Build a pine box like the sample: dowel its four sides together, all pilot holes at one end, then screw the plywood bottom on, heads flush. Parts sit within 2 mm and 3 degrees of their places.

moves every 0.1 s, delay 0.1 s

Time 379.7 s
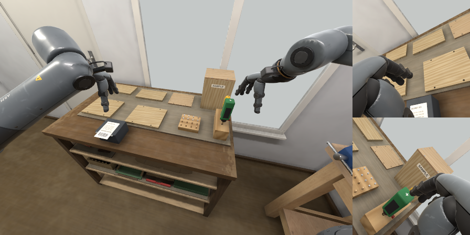C541 R570569355500600500487500599096t517487622i529606624m506607625r482607621e618519254 L439569356500600500513500401096t517513622i529394623m506393625r482393621e386564273 E492541

hold
B500500503
B500500509
B499500520
L499500500 B499500531
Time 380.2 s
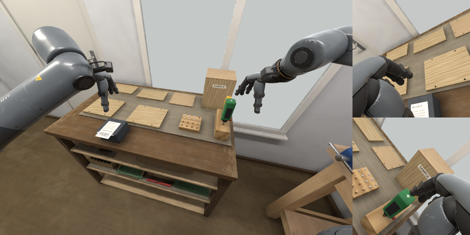C541 R570569355500600500487500599096t517487622i529606624m506607625r482607621e618519254 L439569356500600500513500401096t517513622i529394623m506393625r482393621e387564274 E492541

R498499500 L498500499 B499500540
B499500548
B498500555
R499500500 L499500499 B498500563
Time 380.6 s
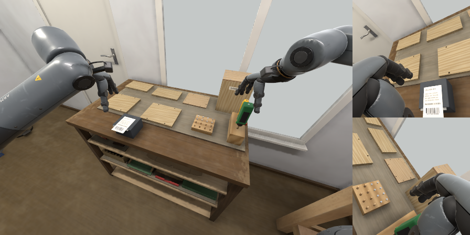C541 R570569355500600500487500599096t517487622i529606624m506607625r482607621e619519252 L439570356500600500513500401096t517513622i529394623m506393625r482393621e388564275 E492541

B497500568
B497500573
B497500578
B498500582
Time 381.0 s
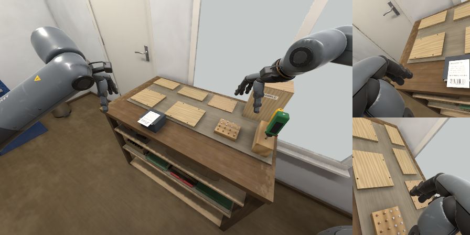C541 R570569356500600500487500599096t517487622i529606624m506607625r482607621e619520252 L439570355500600500513500401096t517513622i529394623m506393625r482393621e388564276 E492541

R499500500 L499500500 B498500583
B497500583
B497500582
B497500581
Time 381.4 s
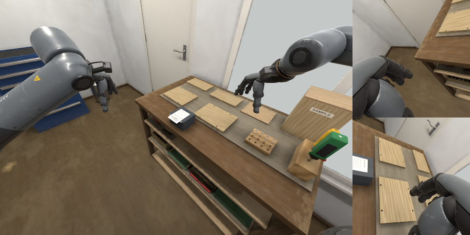C541 R569569355500600500487500599096t517487622i529606624m506607625r482607621e619520251 L439570355500600500513499401096t517513622i529394623m506393625r482393621e388564276 E492541

B498500578
B498500573
B498500568
R501500500 B497500562
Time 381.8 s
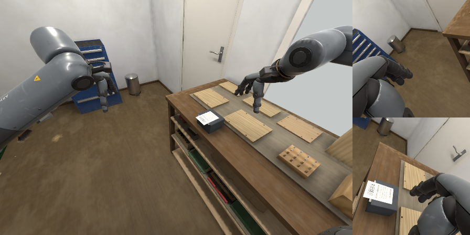C541 R570569356500600500487500599096t517487622i529606624m506607625r482607621e619520252 L439570355500600500513500401096t517513622i529394623m506393625r482393621e388564275 E492541

L501499499 B498500555
B498500546
B499500536
R502500500 L502500501 B499500527
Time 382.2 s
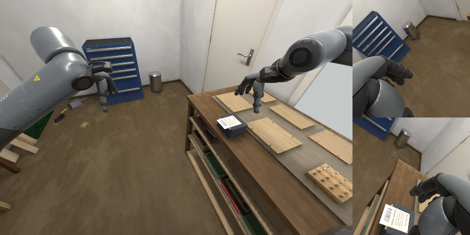C541 R570569356500600500487500599096t517487622i529606623m506607625r482607621e619520254 L439570355501600500513500401096t517513622i529394623m506393625r482393621e387564274 E492541

B499500518
B500500509
R501500499 L501499500
hold
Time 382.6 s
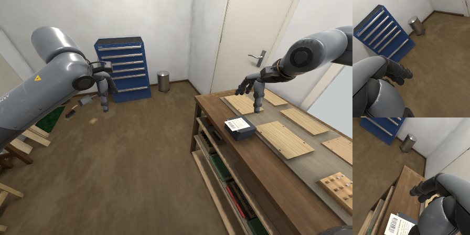C541 R570569355500600500487500599096t517487622i529606623m506607625r482607621e618519255 L439569356500600500513500401096t517513622i529394623m506393625r482393621e386564273 E492541

hold
hold
L500500499
hold
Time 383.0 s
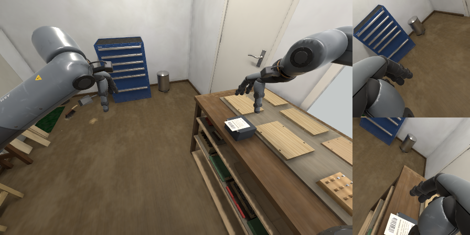C541 R570569355500600500487500599096t517487622i529606623m506607625r482607621e618519254 L439569356500600500513500401096t517513622i529394623m506393625r482393621e386564273 E492541

hold
hold
B504500501
B512500504
B523500507
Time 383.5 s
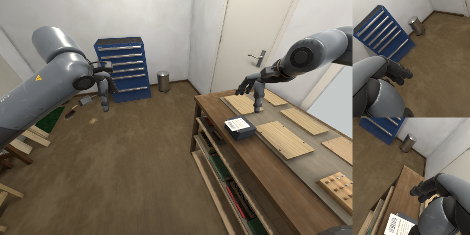C541 R570569355500600501487499599096t517487622i529606623m506607625r482607621e618519255 L439569356500600500513500401096t517513622i529394623m506393625r482393621e386564273 E492541

B534500511
B544501514
B553501517
B559501517
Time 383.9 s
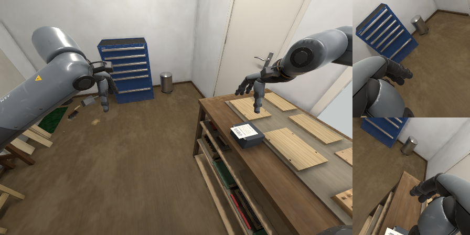C541 R570569356500600501487499599096t517487622i529606623m506607625r482607621e618519255 L439569356500600500513500401096t517513622i529394623m506393625r482393621e386564274 E492541

B563501517
B565501519
B567501520
R499500501 B566501520
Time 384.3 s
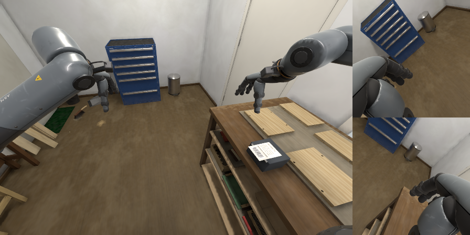C541 R570569355500600501487499599096t517487622i529606623m506607625r482607621e618519255 L439569356500600500513500401096t517513622i529394623m506393625r482393621e386564273 E492541

B563501519
B558501518
B551501515
B543501513
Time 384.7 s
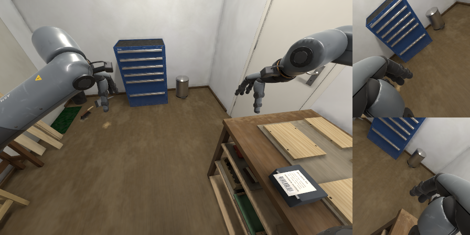C541 R570570355500600500487500599096t517487622i529606623m506607625r482607621e618519254 L439570355500600499513499401096t517513622i529394623m506393625r482393621e387564272 E492541

B533501509
B523500506
B512500502
B503500499
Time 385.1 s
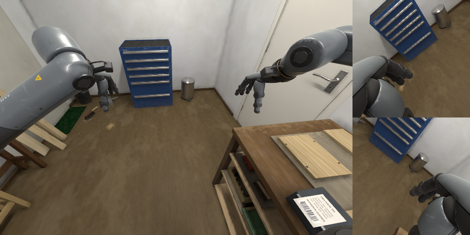C541 R570570355500600500487500599096t517487622i529606623m506607625r482607621e618519254 L439570355500600499513499401096t517513622i529394623m506393625r482393621e387564272 E492541

B501500494
B503500487
B506500479
R501502503 B508500472
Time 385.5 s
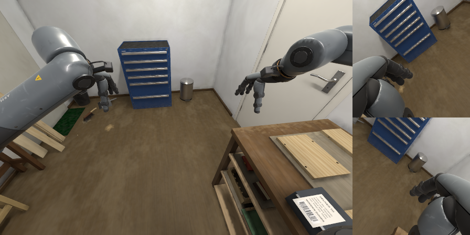C541 R570569356500600501487499599096t517487622i529606623m506607625r482607621e618519256 L439569356500600500513500401096t517513622i529394623m506393625r482393621e386564274 E492541

L501501502 B510500466
R502500499 L502499500 B511500459
B513500454
B515499448
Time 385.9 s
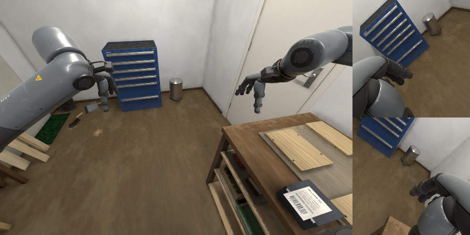C541 R570569355500600500487500599096t517487622i529606623m506607625r482607621e618519254 L440569356500600500513500401096t517513622i529394623m506393625r482393621e387564273 E492541

B516499443
B517499438
L501500501 B519499433
R501500499 B520499429
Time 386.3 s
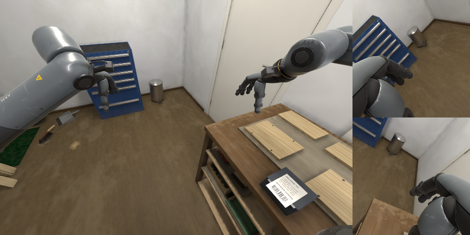C541 R570569355500600500487500599096t517487622i529606623m506607625r482607621e618519254 L440569356500600500513500401096t517513622i529394623m506393625r482393621e387564273 E492541

R501500499 L501500500 B521499424
B522498420
B523498418
B524498416
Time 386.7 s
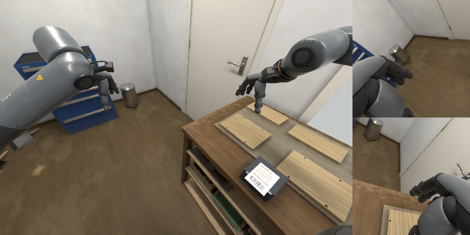C541 R571569355500600500487500599096t517487622i529606623m506607625r482607621e618518254 L440569356500600500513500401096t517513622i529394623m506393625r482393621e387564273 E492541

R501500500 B524498416
B524498413
B524498412
B524498414
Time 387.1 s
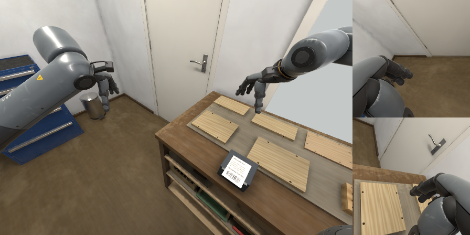C541 R571569355500600500487500599096t517487622i529606623m506607625r482607621e618518254 L440570356500600500513500401096t517513622i529394623m506393625r482393621e387564273 E492541

B525498414
B525498414
L501500500 B524498416
B523498419
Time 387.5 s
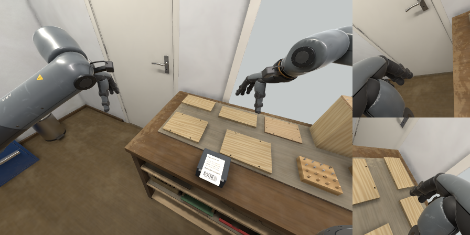C541 R571569355500600500487500599096t517487622i529606623m506607625r482607621e618518254 L440569356500600500513500401096t517513622i529394623m506393625r482393621e387564273 E492541

B522498421
B521498425
B521498429
L499500499 B520498433
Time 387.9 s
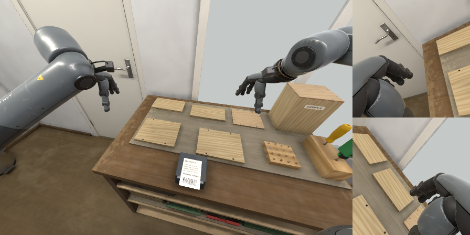C541 R571569355500600500487500599096t517487622i529606623m506607625r482607621e618518254 L440570356500600500513499401096t517513622i529394623m506393625r482393621e387564273 E492541

B518498437
B517498442
B516498447
B514498452
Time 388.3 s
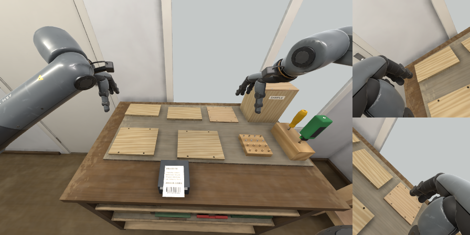C541 R571569355500600500487500599096t517487622i529606623m506607625r482607621e618518254 L440570356500600499513499401096t517513622i529394623m506393625r482393621e387564273 E492541

R499500500 B512499459
L499499499 B510499464
B508499470
B507499475
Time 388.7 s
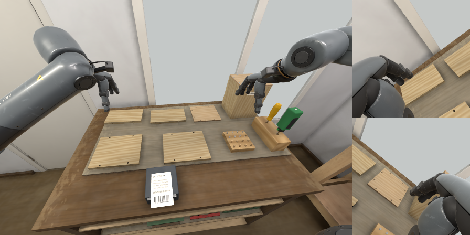C541 R570569355500600500487500599096t517487622i529606623m506607625r482607621e618519254 L440570356500600499513499401096t517513622i529394623m506393625r482393621e387564273 E492541

L499500499 B505499481
R499500501 L498500499 B503499489
hold
hold
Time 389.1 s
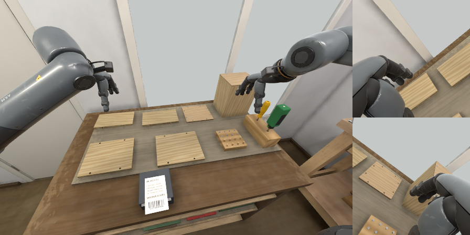C541 R570570355500600500487500599096t517487622i529606623m506607625r482607621e618519254 L439570356500600500513500401096t517513622i529394623m506393625r482393621e386564273 E492541

hold
hold
hold
R500500500
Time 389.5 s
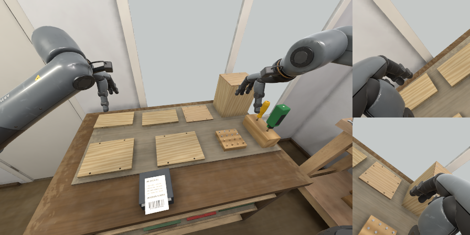C541 R570569356500600500487500599096t517487622i529606623m506607625r482607621e618519255 L439569356500600500513500401096t517513622i529394623m506393625r482393621e387564273 E492541

hold
L500500500
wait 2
B500500500
E500504
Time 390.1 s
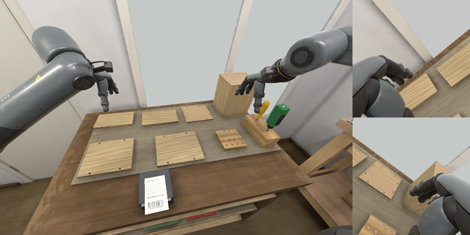C541 R570569355500600500487500599096t517487622i529606623m506607625r482607621e618519255 L439569356500600500513500401096t517513622i529394623m506393625r482393621e386564273 E492541

E500508
hold
hold
hold
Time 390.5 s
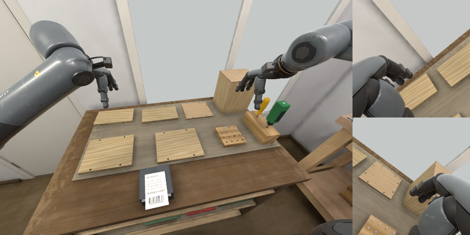C543 R570569356500600500487500599096t517487622i529606623m506607625r482607621e618519255 L439569356500600500513500401096t517513622i529394623m506393625r482393621e387564273 E492543

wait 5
Lt500502499i500497498m500499499
Lt500509496i501489495m500493497r500497498
Lt500518490i502481488m500485491r499489494
Lt500520487i503478484m500483488r498485491
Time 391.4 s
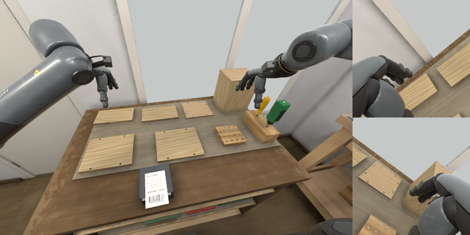C543 R570569356500600500487500599096t517487622i529606623m506607625r482607621e618519255 L439569356500600500513500401096t517517620i530389621m506389623r482392620e386564273 E492543

Lt500516489i502486489m500484487r498484489
Li501492492m500489491
Lr499494494
Lm500497498r499494494
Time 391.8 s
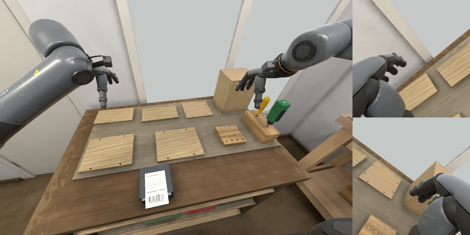C543 R570569356500600500487500599096t517487622i529606623m506607625r482607621e618519255 L439569356500600500513500401096t517533611i532371608m506371609r480374609e386564273 E492543

Lt500502497
hold
L496508506t500495504i499505504m500505504r500504504
L488522517t500496503i499505505
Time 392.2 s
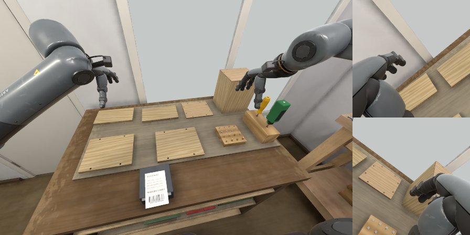C543 R570569356500600500487500599096t517487622i529606623m506607625r482607621e618519255 L439569356500600500513500401096t517537607i532370606m506369608r480369604e386564273 E492543

L483533526t500496502i499505504m500505504
L481536529t500497502i500504503m500503503r500504503
L481536529t500494505i500502501m500501500
L481536528t500499501i500501501m500501501
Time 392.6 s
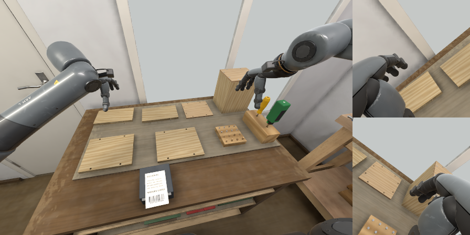C543 R570569356500600500487500599096t517487622i529606623m506607625r482607621e618519255 L432583367500600499513499401096t517531611i531376611m506375613r480375609e387568273 E492543

L482535528t500501500
L482536528t500502499
L482536528
L481536529501499500500
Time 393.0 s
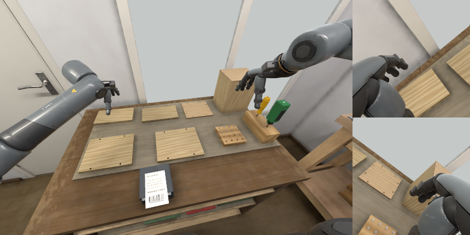C543 R570569356500600501487500599096t517487622i529606623m506607625r482607621e618519255 L424598379500600499513499401096t517531612i531377612m506375613r480376610e390573275 E492543

L481536529
L482535528
L482535528
L482535529
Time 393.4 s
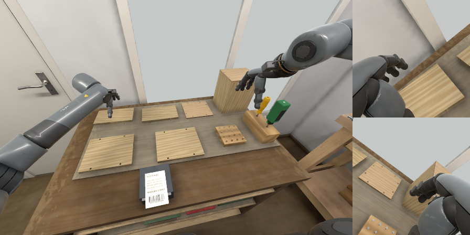C543 R570569356500600501487500599096t517487622i529606623m506607625r482607621e618519255 L416614391501600499514499401096t517531612i531377612m506376613r480376610e396577279 E492543

L482536529
L482536528
L486534522
L492530514
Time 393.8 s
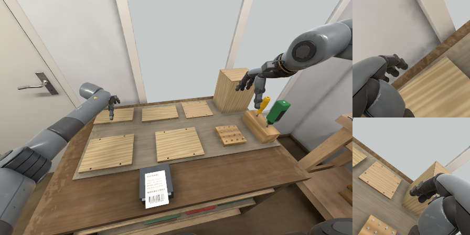C543 R570569356500600501487500599096t517487622i529606623m506607625r482607621e618519255 L409629403501600499514499401096t517531612i531377612m506376613r480376610e406579288 E492543

L496526507
L498520503
L500513501501500500500
hold
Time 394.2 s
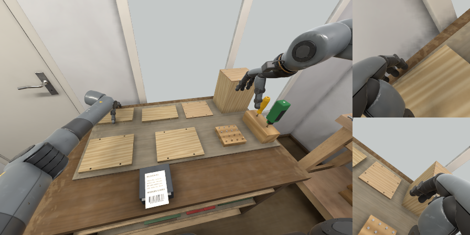C543 R570569356500600500487500599096t517487622i529606623m506607625r482607621e618519255 L407640406500600500514500401096t517531612i531377612m506376613r480376610e414580292 E492543

hold
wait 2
Lt500499502i500503502m500503502r500502502
Lt500491505i499508506m500509506r501508506
Lt500487506i499512508m500512508r501512508
